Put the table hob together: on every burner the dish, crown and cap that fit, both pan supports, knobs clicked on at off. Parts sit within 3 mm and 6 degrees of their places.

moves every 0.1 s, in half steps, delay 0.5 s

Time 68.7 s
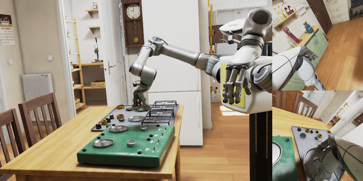C510 R498598640501600501456500590102t509488632i525606637m506607635r489604632e528512689 L572547458500600501570499572104t509510633i525388635m506387635r489387631e680500490

R501534441498498501500t495516502
R502536466t495516502
R502528487t495516502r500495501
R501516497t495516502
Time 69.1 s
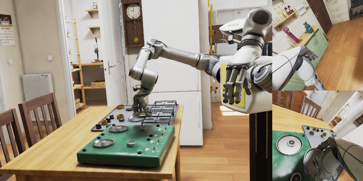C510 R498600619502600500455501589102t509488632i525606637m506607636r489604632e525516673 L572547458500600501570499572104t509510633i525388635m506387635r489387631e680500490

Rt495516502
Rt495516502r501496500
Rt495516502
Rt495516502
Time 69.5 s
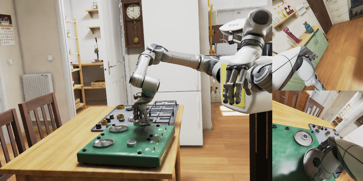C510 R498607605502600500454501589102t509488632i525606637m506607636r489604631e524523659 L572547457500600501570499572104t509510633i525388635m506387635r489387631e680500491

R503498501t495516502
Rt495516502
Rt495516502
R502500503t495516502
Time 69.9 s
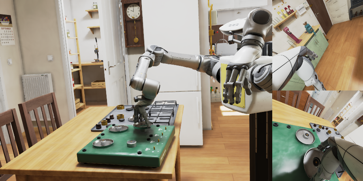C510 R498610605502600500454501589102t509488632i525606637m506607636r489604632e524524659 L572547458500600501570499572104t509510633i525388635m506387635r489387631e680500491

Rt495516502
R503498501t495516502
Rt495516502
Rt495516502
Rt495516502
R502500503t495516502r500495501
